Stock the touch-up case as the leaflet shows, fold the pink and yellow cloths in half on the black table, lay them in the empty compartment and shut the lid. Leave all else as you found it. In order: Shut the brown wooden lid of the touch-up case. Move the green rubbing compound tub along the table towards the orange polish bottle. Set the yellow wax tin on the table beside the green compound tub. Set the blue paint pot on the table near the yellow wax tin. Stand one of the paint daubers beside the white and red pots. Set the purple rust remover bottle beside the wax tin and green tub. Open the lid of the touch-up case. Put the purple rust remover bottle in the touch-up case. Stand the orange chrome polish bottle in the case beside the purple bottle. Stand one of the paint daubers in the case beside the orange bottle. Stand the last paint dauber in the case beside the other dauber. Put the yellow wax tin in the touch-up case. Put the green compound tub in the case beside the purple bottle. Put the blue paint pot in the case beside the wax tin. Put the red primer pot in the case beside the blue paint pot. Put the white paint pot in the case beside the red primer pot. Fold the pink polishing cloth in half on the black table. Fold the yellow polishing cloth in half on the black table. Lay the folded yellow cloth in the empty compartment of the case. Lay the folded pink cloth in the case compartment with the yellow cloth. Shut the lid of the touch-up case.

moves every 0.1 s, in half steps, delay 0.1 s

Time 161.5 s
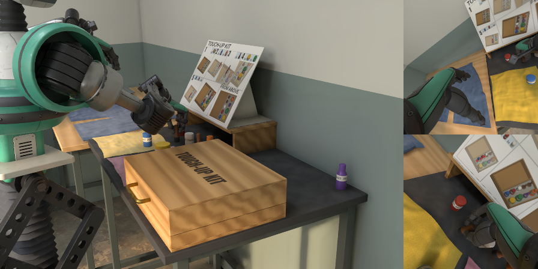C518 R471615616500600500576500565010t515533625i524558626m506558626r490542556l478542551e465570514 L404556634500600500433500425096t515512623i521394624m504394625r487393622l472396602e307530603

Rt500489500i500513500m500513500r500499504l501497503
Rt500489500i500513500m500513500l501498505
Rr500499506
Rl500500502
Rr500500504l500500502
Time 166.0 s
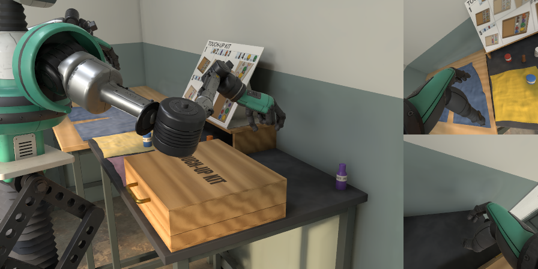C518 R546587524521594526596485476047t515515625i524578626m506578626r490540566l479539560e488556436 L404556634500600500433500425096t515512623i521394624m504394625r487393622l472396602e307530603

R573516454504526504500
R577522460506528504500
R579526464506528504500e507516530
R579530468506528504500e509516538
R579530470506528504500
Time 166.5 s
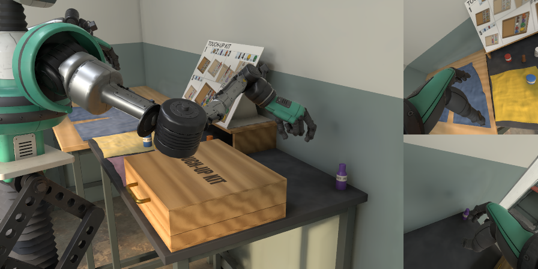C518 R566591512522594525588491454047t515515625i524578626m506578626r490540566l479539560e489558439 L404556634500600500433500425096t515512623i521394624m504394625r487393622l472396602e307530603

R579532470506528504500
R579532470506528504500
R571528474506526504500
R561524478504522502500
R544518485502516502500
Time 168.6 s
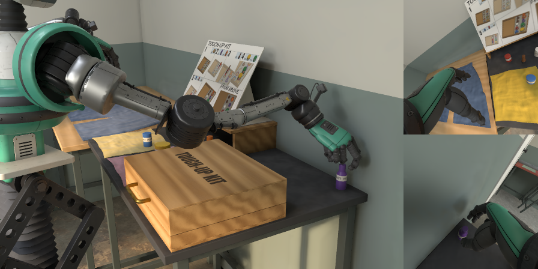C518 R594606503525594524569500428047t515515625i524578626m506578626r490540566l479539560e492562462 L404556634500600500433500425096t515512623i521394624m504394625r487393622l472396602e307530603

R500512500500502500500
R500510500
R500510500
R502512502
R502512502
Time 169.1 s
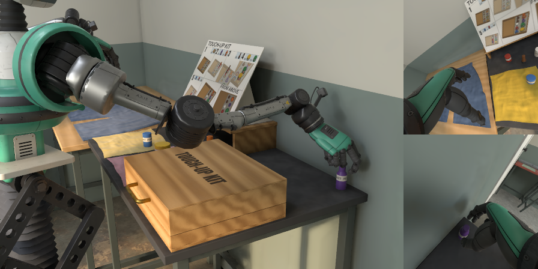C518 R594609503525594524569500427047t515515625i524578626m506578626r490540566l479539560e492562463 L404556634500600500433500425096t515512623i521394624m504394625r487393622l472396602e307530603

R502510502
R500510500
R500510500
R500512500
R502512502
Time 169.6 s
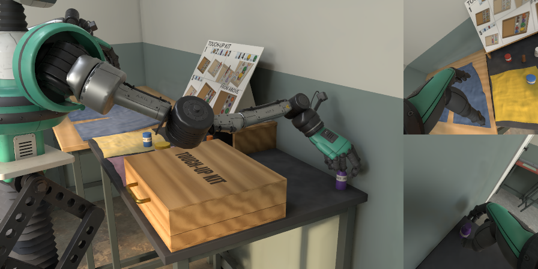C518 R594612503525594524569500427047t515515625i524578626m506578626r490540566l479539560e492563465 L404556634500600500433500425096t515512623i521394624m504394625r487393622l472396602e307530603

R502512502
R502510502
R500512500
R500512500
R500512500
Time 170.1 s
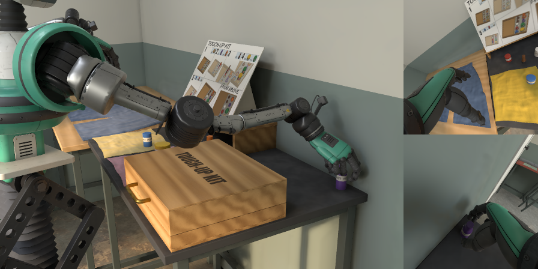C518 R595616504525594524569500427047t515515625i524578626m506578626r490540566l479539560e492563466 L404556634500600500433500425096t515512623i521394624m504394625r487393622l472396602e307530603

R502508502
R502508500
hold
hold
hold
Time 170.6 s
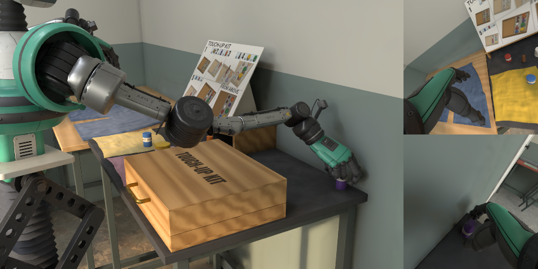C518 R595618504525594524569500427047t515515625i524578626m506578626r490540566l479539560e491564468 L404556634500600500433500425096t515512623i521394624m504394625r487393622l472396602e307530603

Rt500507500i500494500m500494500
hold
Rt500506500i500494500m500494500
Rt500505500i500493500m500494500
Rt500505500i500493500m500494500
Rt500505500i500493500m500494500
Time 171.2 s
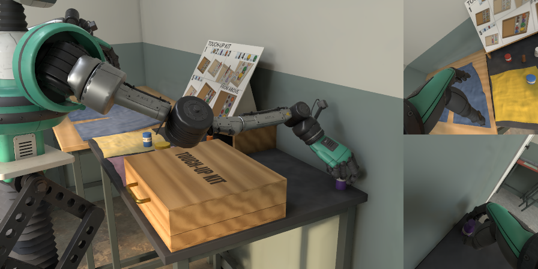C518 R595618504525594524569500427032t515523625i524570626m506570626r490540566l479539560e491564468 L404556634500600500433500425096t515512623i521394624m504394625r487393622l472396602e307530603

Rt500505500i500493500m500494500
Rt500503500m500494500
Rt500503499i499497499m500498499
Rt501508498i499496498m500498498r500500499l500500499
Rt501513497i499494498m500497498r500500497l500500497
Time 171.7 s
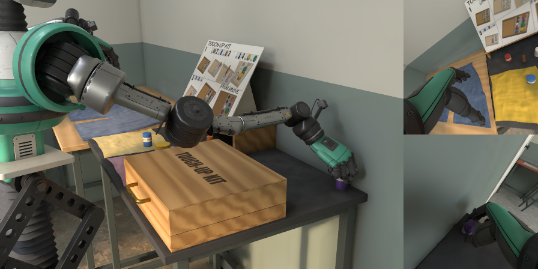C518 R595618504525594524569500427023t515525625i524563626m506563626r490540566l479539560e491563468 L404556634500600500433500425096t515512623i521394624m504394625r487393622l472396602e307530603

Rt501514496i499493498m500495498l501500497
Rr500500497
Rr500500497l501501498
Rt502512497r500500497l500500498
hold
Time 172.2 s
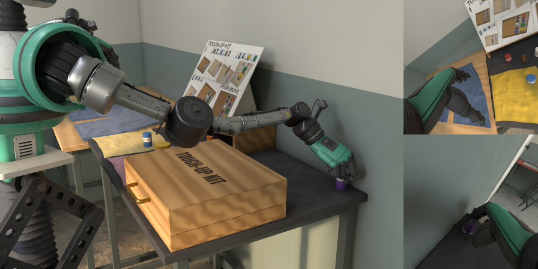C518 R595618504525594524569500427021t515527624i524563626m506564625r490540562l479539556e491564468 L404556634500600500433500425096t515512623i521394624m504394625r487393622l472396602e307530603

Rr500500497l500500498
hold
hold
R496488500r500501498l500501498
R494474498
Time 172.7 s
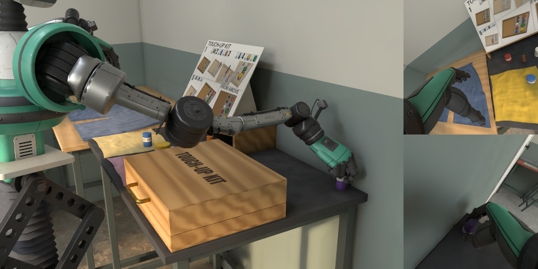C518 R595618504525594524569500427021t515527624i524563626m506564625r490540559l479540553e491564468 L404556634500600500433500425096t515512623i521394624m504394625r487393622l472396602e307530603

R490458496
R484448496r500501499l500501499e503490464
R470444501500494500500
R458446505498488502500
R442448512498484502500r499502499
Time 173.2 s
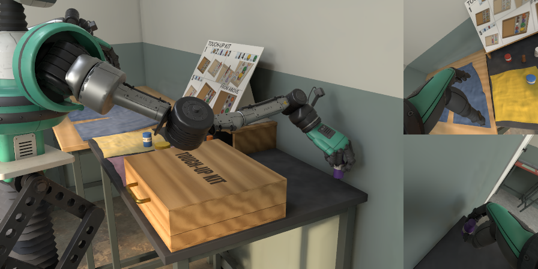C518 R591608504525594524569500428021t515527624i524563626m506564625r490541557l478541551e492562460 L404556634500600500433500425096t515512623i521394624m504394625r487393622l472396602e307530603

R429448518500482500500
R423454522500480500500
R425458522500480502500
R427462522500480502500
R429460522500480502500e495476456
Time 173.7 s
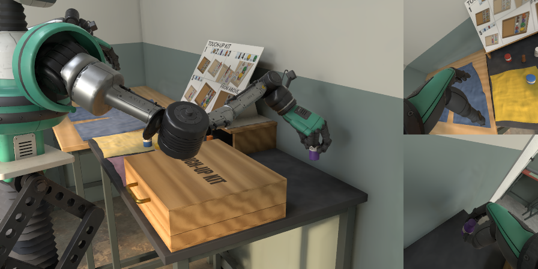C518 R574596508521594526580499440021t515527624i524563626m506564625r490543556l478542551e489561445 L404556634500600500433500425096t515512623i521394624m504394625r487393622l472396602e307530603

R429462520500480502500
R429462520500480502500
R427466524502480502500
R427472526502480502500
R427480526500482500500
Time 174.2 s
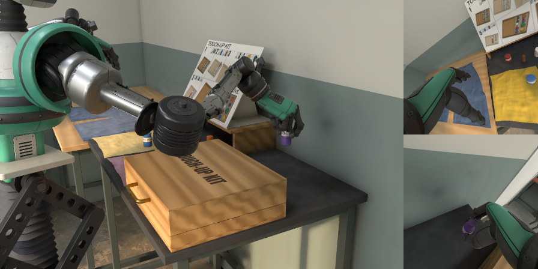C518 R555586514516594530589500454021t515527624i524563626m506564625r490543556l478542551e488555435 L404556634500600500433500425096t515512623i521394624m504394625r487393622l472396602e307530603

R427486528500484500500
R425494532500484502500e498494494
R425498534500484502500
R423500534500484500500
R423502532500484500500
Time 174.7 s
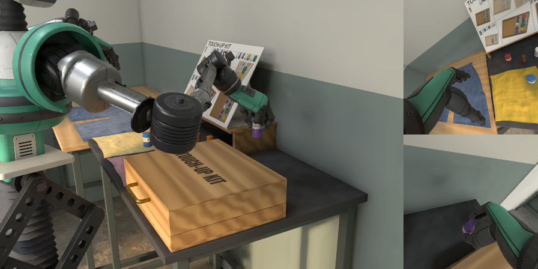C518 R536583521511594532595500468021t515527624i524563626m506564625r490543556l478542551e487553432 L404556634500600500433500425096t515512623i521394624m504394625r487393622l472396602e307530603

R425502532500484502500
R425502534500484502500
R423502534500484500500
R423502534500484500500
R425502534500484500500
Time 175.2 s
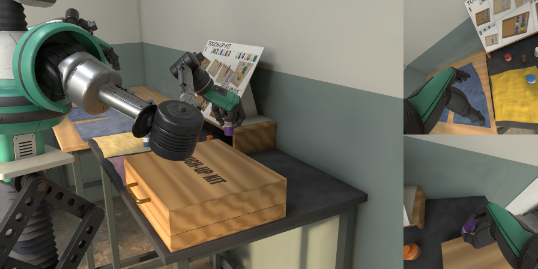C518 R516584530506594533598500481021t515527624i524563626m506564625r490543556l478542551e486558435 L404556634500600500433500425096t515512623i521394624m504394625r487393622l472396602e307530603

R425502534500484502500e503526532
R425502534500484502500e501526536
R425502534500484502500e499530540
R425502534500486500500e497530544
R423504532500486500500e497532548
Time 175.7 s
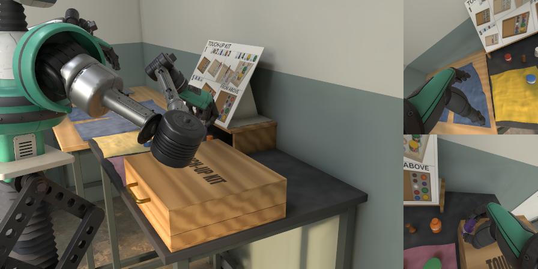C518 R496584539501594534600500496021t515527624i524563626m506564625r490543556l478542551e486566444 L404556634500600500433500425096t515512623i521394624m504394625r487393622l472396602e307530603

R423502534500484500500
R423502534500484502500
R423502534500484502500
R425506532500484500500
R427512530500484500500
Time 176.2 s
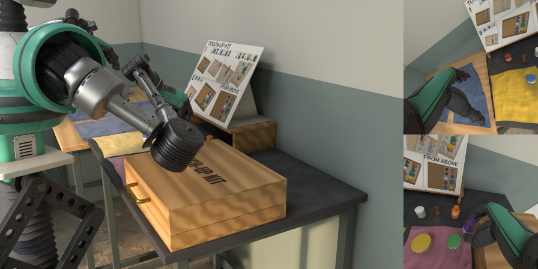C518 R476585547497594533600500509021t515527624i524563626m506564625r490543556l478542551e485574458 L404556634500600500433500425096t515512623i521394624m504394625r487393622l472396602e307530603

R429520528500484502500
R435530524502486502500e485518530
R441542518502490500500e483518518
R446556514500490500500e480520507
R448566512500490502500e478522499
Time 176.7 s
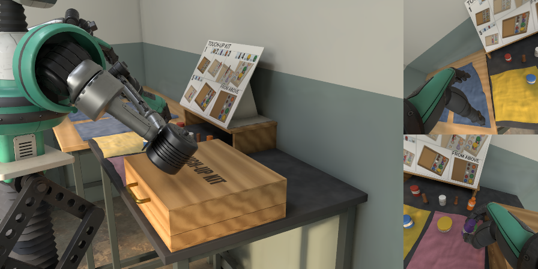C518 R458591554493594533598500521021t515527624i524563626m506564625r490543556l478542551e481580467 L404556634500600500433500425096t515512623i521394624m504394625r487393622l472396602e307530603

R460570509500492502500e482518491
R472570505500494500500e484514486
R484564502e489510482
R494556500e491506482
R500542498
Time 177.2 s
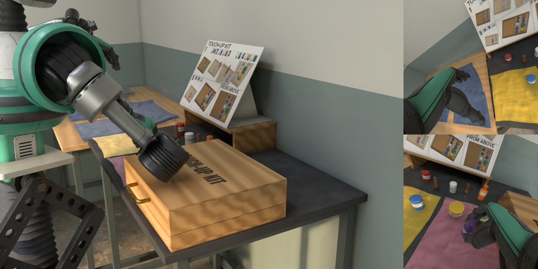C518 R449609556490594532596500527021t515527624i524563626m506564625r490543556l478542551e476584465 L404556634500600500433500425096t515512623i521394624m504394625r487393622l472396602e307530603

R500530496
R500516494
hold
hold
hold
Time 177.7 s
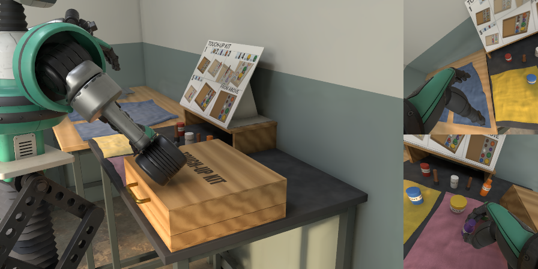C518 R448616556490594532596500527021t515527624i524563626m506564625r490543556l478542551e475585463 L404556634500600500433500425096t515512623i521394624m504394625r487393622l472396602e307530603

R502498498
R502500498
R502502498
R502504498
R502506498
R502506496
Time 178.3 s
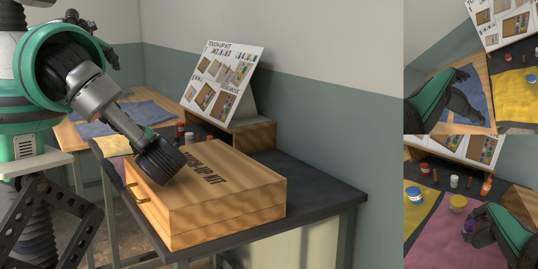C518 R448616556490594532596500527021t515527624i524563626m506564625r490543556l478542551e475585463 L404556634500600500433500425096t515512623i521394624m504394625r487393622l472396602e307530603

R502506496
R502506496500502500500t503512497i498492497
R502506496
R500498498500500500500
R500498498
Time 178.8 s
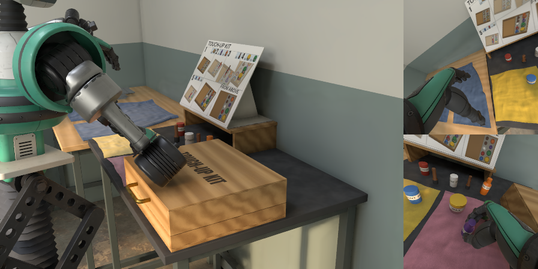C518 R449618556491594533596500527021t516527624i524563625m506563625r490543556l478542551e475585462 L404556634500600500433500425096t515512623i521394624m504394625r487393622l472396602e307530603

hold
hold
Rt500512497i499492498
hold
hold
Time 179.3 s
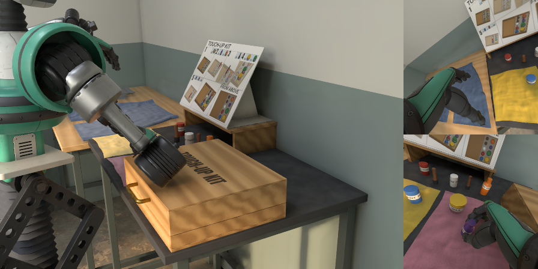C518 R449618556491594533596500527021t517527624i524563625m506563625r490543556l478542551e475585462 L404556634500600500433500425096t515512623i521394624m504394625r487393622l472396602e307530603

Re516486506
Re535468519
R502498498e545454527
Re545450531
Rt500512497e543446531
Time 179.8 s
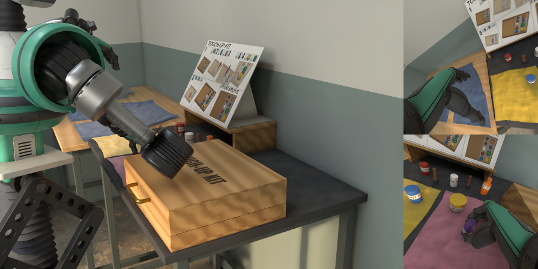C518 R448618556491594533596500527021t516527624i524563626m506563625r490543556l478542551e480580465 L404556634500600500433500425096t515512623i521394624m504394625r487393622l472396602e307530603

Re539446533
R498498500e535444535
Re531444535
Re527442537
Re523442537
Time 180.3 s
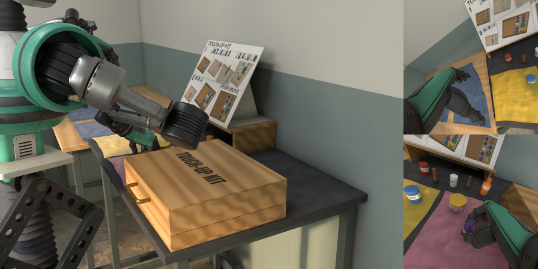C518 R448617556491594533596500527021t515527624i524563625m506563625r490543556l478542551e490566474 L404556634500600500433500425096t515512623i521394624m504394625r487393622l472396602e307530603

R500498502500500500500e519440539
Re515438540
Re511450532
hold
hold
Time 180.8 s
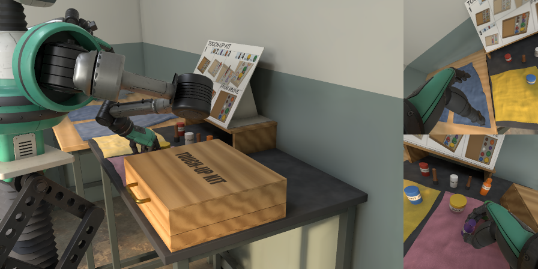C518 R449617556491594533596500527021t515527624i524563625m506563625r490543556l478542551e494551484 L404556634500600500433500425096t515512623i521394624m504394625r487393622l472396602e307530603

hold
R500500498
Rt500511498i499493499m500496499
Rt500505499i499497499m500498499
Rt501500500i500500499m500500499
Rt501499500i500501500m500501500
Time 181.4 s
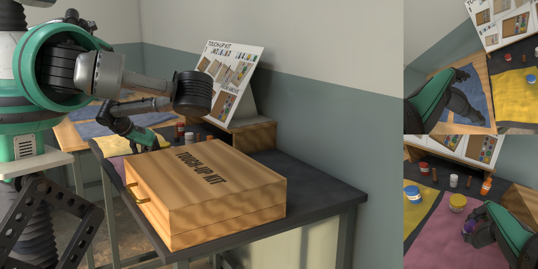C518 R449617556491594533596500527021t515527625i524563626m506564625r490543556l478542551e494551484 L404556634500600500433500425096t515512623i521394624m504394625r487393622l472396602e307530603

Rt500499500i500502500m500502500
Rt500498500i500502500m500503500
Rt500496500i500504500m500504500
Rt500491500i500510500m500510500r500500503l501499504
Ri499511500m500510500r500499504l500499503
